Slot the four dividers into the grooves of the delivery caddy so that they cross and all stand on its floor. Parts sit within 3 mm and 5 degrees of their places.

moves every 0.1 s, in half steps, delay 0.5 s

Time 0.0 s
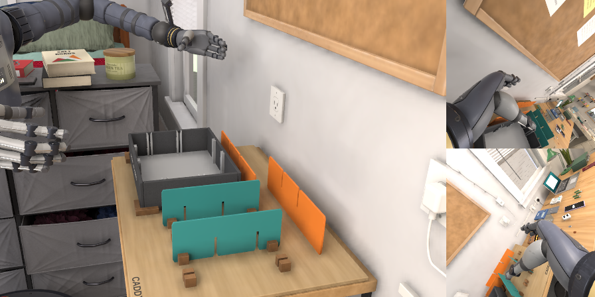C523 R435560407581518556556504417096t515488623i521606624m504606625r487607622l472604602e365626425 L485561571513514402401506488096t515512623i521394624m504394625r487393622l472396602e384543648

hold
B500500505
B500500518
R501500502 L499500502 B500500536
B500500551
R501498506 L498500507 B500500561
B500500567
B500500567
B500500562
B500500551
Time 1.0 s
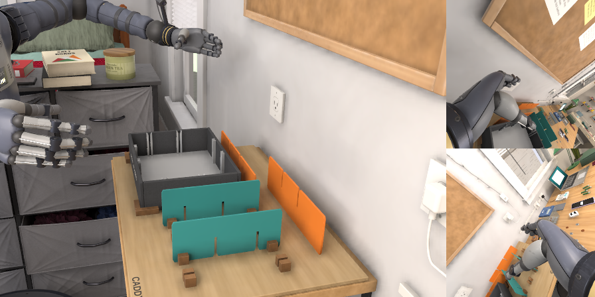C523 R445560416575518563564504423096t515488623i521606624m504606625r487607622l472604602e373626428 L479561585522514403402506479096t515512623i521394624m504394625r487393622l472396602e371543652

B500500537
R500500496 L502500496 B500500520
hold
R498502496 L504500494
hold
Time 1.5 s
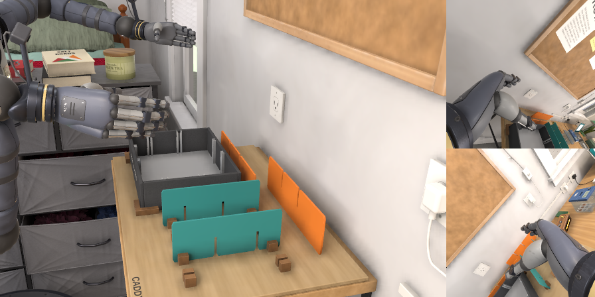C523 R465560444559518579580504440096t515488623i521606624m504606625r487607622l472604602e393626439 L458561616544514411410506457096t515512623i521394624m504394625r487393622l472396602e338543656

hold
R500498500
hold
hold
R500500500
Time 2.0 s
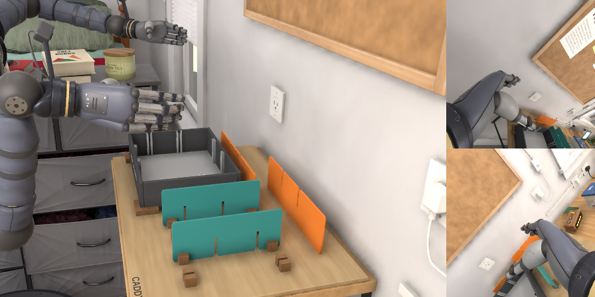C523 R467560448556518581582504443096t515488623i521606624m504606625r487607622l472604602e395626441 L456561619547514413412506454096t515512623i521394624m504394625r487393622l472396602e334543656

hold
hold
hold
Ri501500500r500492501l500499501
Ri502500500m501500500r500462496l502480507
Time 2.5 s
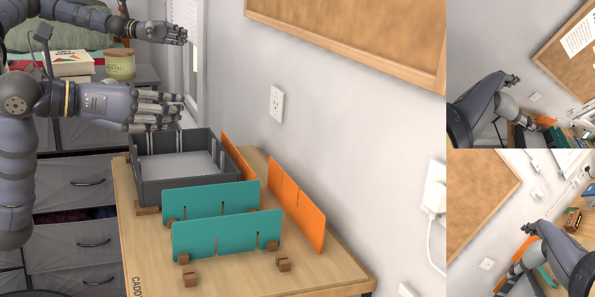C523 R467560448556518581582504443096t515488623i521606624m504606625r487607622l472604602e395626441 L456561619547514413412506454096t515512623i521394624m504394625r487393622l472396602e334543656

Rm502500500r502438471l505448498
Ri502500500m502500500r502448450l507438471
Rr503475452l505460452
hold
Rl500501483
hold
R516500505496496500500t500508501i500489501m500492500r500500499l500500498
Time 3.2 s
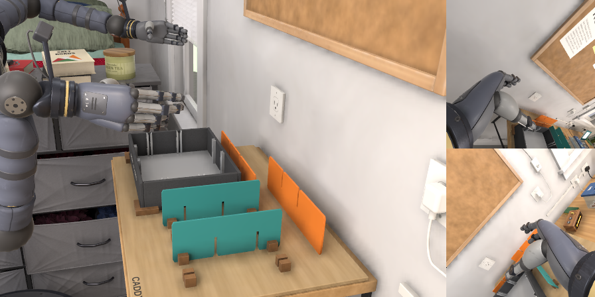C523 R467560448556518581582504443096t515488623i523605624m505606625r488552605l475564607e395626441 L456561619547514413412506454096t515512623i521394624m504394625r487393622l472396602e334543656

R543502515488490501500t500512501i500485501m500488500
R570506523480484500500t500512501i500487500m500488500
R586512527474480502500t500512500i500489500m500488500
R592518529472478502500t500513500i500488500m500488500
R592522531472476502500t500512500i500488500m500488500
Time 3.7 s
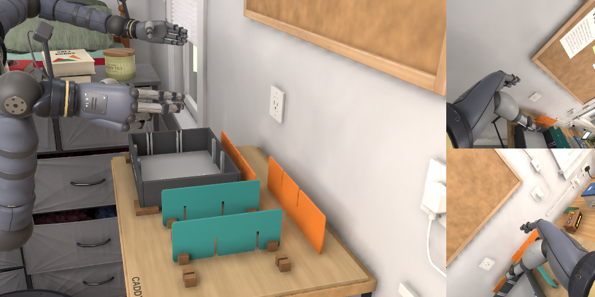C523 R468560448556518581582504443096t515488623i524605625m506606625r490540567l478539561e396625440 L455561619547514413412506454096t515512623i521394624m504394625r487393622l472396602e334543656

R592524533472476500500t500512500i500488500m500488500
R590528533472478500500t500511500i500495500m500488500
R590534531472478502500t500509500i500495500m500495500
R588536531472478502500t500502500m500495500
R586540531472478500500i500499500m500499500
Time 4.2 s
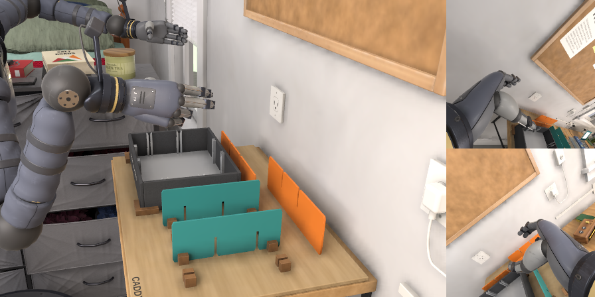C523 R488564455540537584591495459060t515509624i524582626m506586625r490540566l478539560e407617431 L456561619547514413412506454096t515512623i521394624m504394625r487393622l472396602e334543656

R584544530472478500500t500504499i499497499m500496499r500501499l501501499e558456508
R580550530472478500500t500502500i500499500m500499500l501500500e561458517
R578554530470478500500t500505499i500497499m500497499r500500499l500500499e558460524
R572562527470478500500t500499500i500501500m500501500r500500501l500500501
R564568525472478500500t500499500
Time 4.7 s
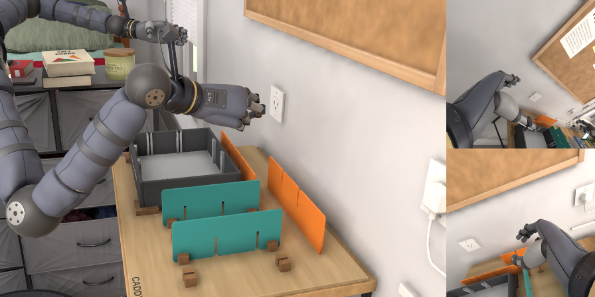C523 R511573464521559578598488482036t515521624i524572625m506573625r490540566l478539560e421604426 L456561619547514413412506454096t515512623i521394624m504394625r487393622l472396602e334543656

R552572522474478500500
R539568517476480500500
R525562512480484500500l500500499
R513554509482486501500
R506538504488492499500
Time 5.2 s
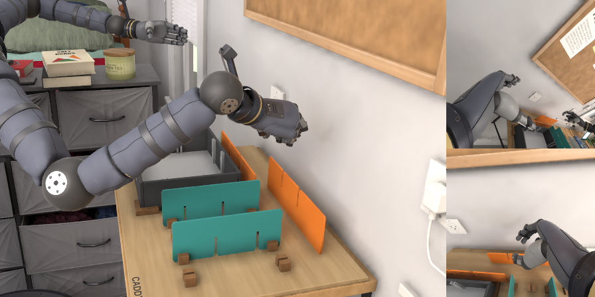C523 R531589471505578563599488507032t515523624i524570625m506571625r490540566l479539560e436593432 L456561619547514413412506454096t515512623i521394624m504394625r487393622l472396602e334543656

R502516502494496500500
hold
hold
hold
R502520500502502500500t500504500i500496500m500496500
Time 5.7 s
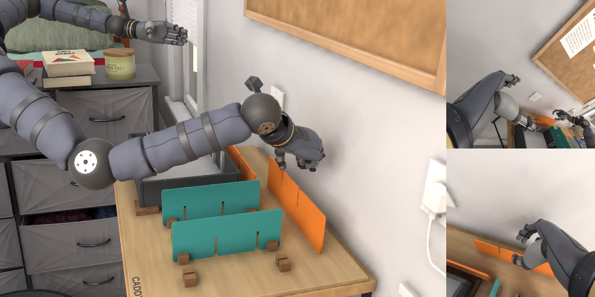C523 R538606474495588547596492525034t515522624i523571625m506572625r490540567l479539559e442590439 L456561620547514413412506454096t515512623i521394624m504394625r487393622l472396602e334543656

R502540500
R500548502t500504500m500496500
R502540500t500503500i500497500m500496500
R500530500t500503500i500497500m500496500
R500518500t500503500i500496500m500496500
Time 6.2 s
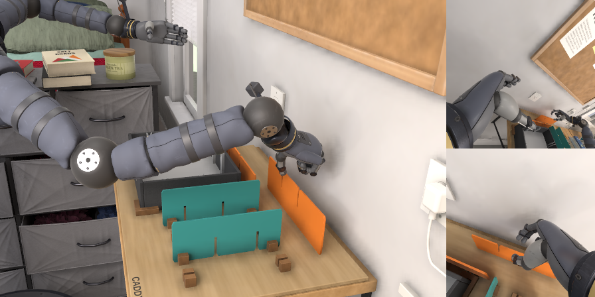C523 R539607474495589545596492526034t515522624i523571625m506572625r490540567l479539559e442590439 L455561620547514413412506454096t515512623i521394624m504394625r487393622l472396602e334543656

Rt500503500i500496500m500496500
R500500500t500503500i500496500m500496500
Rt500503500i500496500m500496500
Rt500503500i500496500m500496500
Rt500503500i500496500m500496500
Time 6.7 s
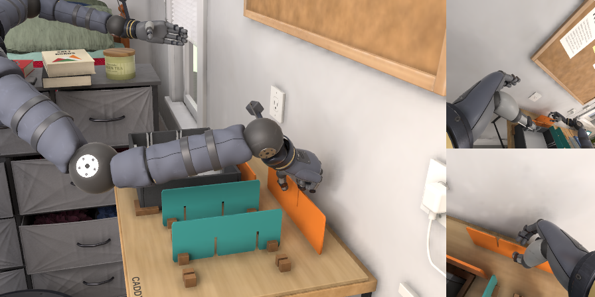C523 R539618474495589546596492526021t515528624i523565625m506565625r490540567l479539559e441594441 L456561619547514413412506454096t515512623i521394624m504394625r487393622l472396602e334543656

Rt500504500i500496500m500496500
Ri500496500m500496500
Rt500504500i500496500m500496500
Rt499504500i500496500m500496500
Rt499504500i500496500m500496500
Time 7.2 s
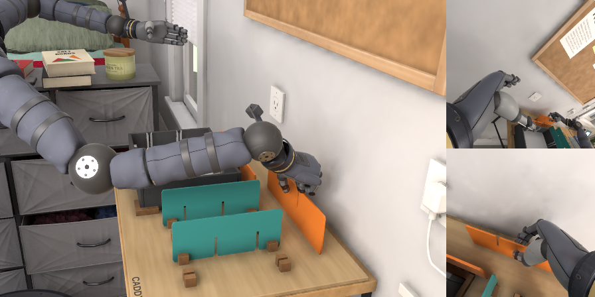C523 R539618474495589546596492526011t515533624i523559625m506558625r490540567l479539559e441594441 L456561619547514413412506454096t515512623i521394624m504394625r487393622l472396602e334543656

Rt500508497i499497498m500497498r500500499
Rt502517493i498493496m500493495r500500497l500500497
Rt503525489i497490495m499490494l501500497
Rt503523490m499489494r500500497
Ri498488495r500500497l501501498
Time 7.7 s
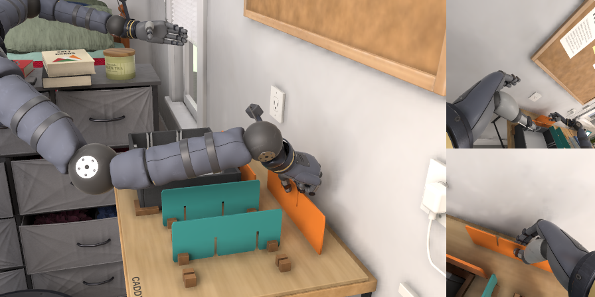C523 R539618474495589546596492525001t515537625i524554626m506553626r490540567l479539559e441594441 L455561619547514413412506454096t515512623i521394624m504394625r487393622l472396602e334543656

Ri498488495l501501498
Rr500500497l500500498
Rr500500497l500500498
hold
Rm498489494r500497499l501498500
